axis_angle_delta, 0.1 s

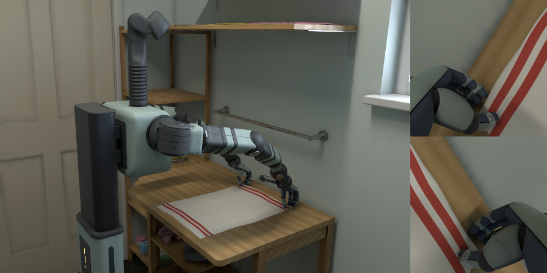R 681 -139 12, 0 -3 -100, 98 17 -1, 26, tips 13 20 105, 18 58 105, 4 59 105, -11 58 102. L 677 149 14, 0 1 -100, -98 18 0, 25, tips 12 -21 105, 18 -58 106, 3 -58 105, -10 -58 102. Base. Camera -533 -1246 726, 55 79 -25, 82 -57 1

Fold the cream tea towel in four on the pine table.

right position: -0.1 0.0 -0.4; rotation: -0.39 0.86 0.32 0.1; gripper: 2.6; thumb: 0.0 0.0 0.0; index: 0.0 0.1 0.0; middle: 0.0 0.0 0.0; ring: 0.0 0.0 0.0
left position: 0.0 -0.1 -0.3; gripper: 2.4; thumb: 0.0 0.0 0.0; index: 0.0 0.0 0.0; middle: 0.0 0.0 0.0; ring: 0.0 0.0 0.0
base: 0.0 0.0 0.0
